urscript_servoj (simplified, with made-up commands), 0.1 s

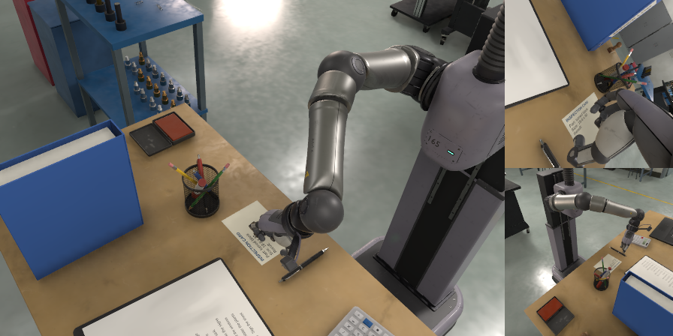R joints 114 3 52 63 -75 -94 126, 569 -53 90, -8 6 -100, 19 -98 -7, 25, tips 13 13 90, 13 66 91, 5 36 62, -8 34 56. Torso joints 727. Camera 944 318 844, -45 -54 -71, -79 62 3
servoj([1.9829, 0.0591, 0.9004, 1.0970, -1.3173, -1.6453, 2.1917])
rq_move(174)
set_thumb([0.013, 0.013, 0.090])
set_index([0.013, 0.066, 0.091])
set_middle([0.005, 0.036, 0.062])
set_ring([-0.008, 0.034, 0.056])
set_torso([0.727])

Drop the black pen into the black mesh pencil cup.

servoj([1.8561, -0.0934, 0.8645, 0.9093, -1.2444, -1.7599, 2.2858])
set_thumb([0.013, 0.012, 0.091])
